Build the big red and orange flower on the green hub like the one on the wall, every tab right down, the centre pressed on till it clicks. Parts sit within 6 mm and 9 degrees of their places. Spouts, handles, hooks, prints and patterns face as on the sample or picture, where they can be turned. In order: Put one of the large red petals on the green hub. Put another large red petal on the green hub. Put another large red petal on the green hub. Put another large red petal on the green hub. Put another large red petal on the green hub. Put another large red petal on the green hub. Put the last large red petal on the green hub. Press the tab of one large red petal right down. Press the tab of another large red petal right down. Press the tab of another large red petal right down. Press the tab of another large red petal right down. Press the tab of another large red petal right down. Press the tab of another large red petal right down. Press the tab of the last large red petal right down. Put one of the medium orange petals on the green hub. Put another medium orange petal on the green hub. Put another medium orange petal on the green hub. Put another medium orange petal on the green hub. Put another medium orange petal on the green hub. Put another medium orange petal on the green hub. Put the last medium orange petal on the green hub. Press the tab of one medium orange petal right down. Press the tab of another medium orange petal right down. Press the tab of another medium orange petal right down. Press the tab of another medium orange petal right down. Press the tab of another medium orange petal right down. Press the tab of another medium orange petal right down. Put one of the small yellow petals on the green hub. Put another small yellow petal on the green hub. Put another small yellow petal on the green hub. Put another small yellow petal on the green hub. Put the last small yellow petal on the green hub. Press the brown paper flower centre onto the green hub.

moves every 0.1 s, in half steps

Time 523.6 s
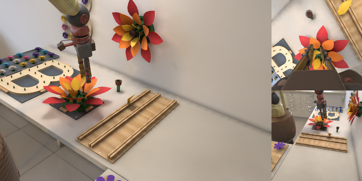C531 R454633495504598519540516410026e401498418

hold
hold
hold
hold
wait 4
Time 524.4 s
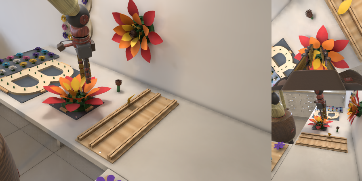C531 R454633495504598520539516410026e401498418

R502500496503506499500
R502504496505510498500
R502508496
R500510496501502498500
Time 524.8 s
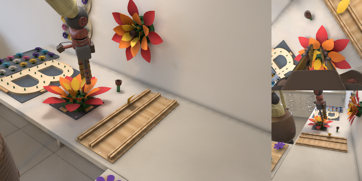C531 R455635495506598521535518408026e401498418

R501510498
R499506497
R499502497
R500502496
